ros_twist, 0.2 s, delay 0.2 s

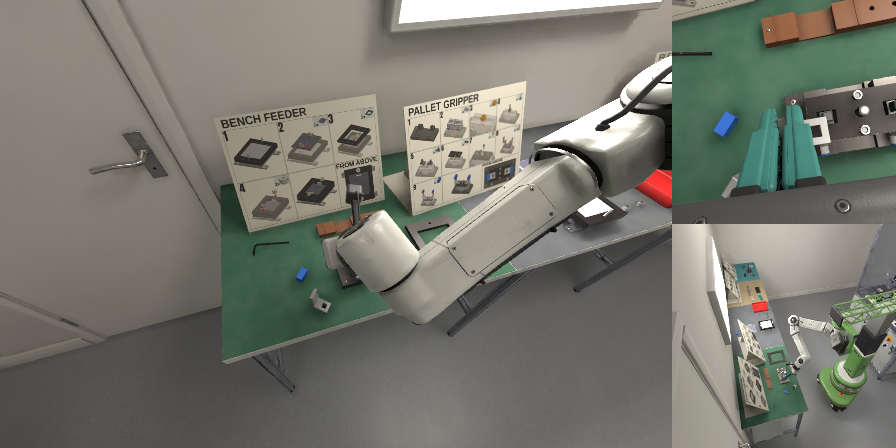R 784 47 132, 58 -5 -81, -9 -100 0, 7. Base. Head -22 50. Camera 513 167 569, 59 -23 -77, -37 -93 0

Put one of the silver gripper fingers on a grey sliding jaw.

twist: {linear: {x: 0.037, y: -0.055, z: -0.005}, angular: {x: 0.00, y: 0.00, z: 0.00}}
gripper: {position: 0.000}
cmd_vel: {linear: {x: 0.000, y: 0.000}, angular: {z: 0.00}}
head: {pan: 0.00, tilt: 0.00}
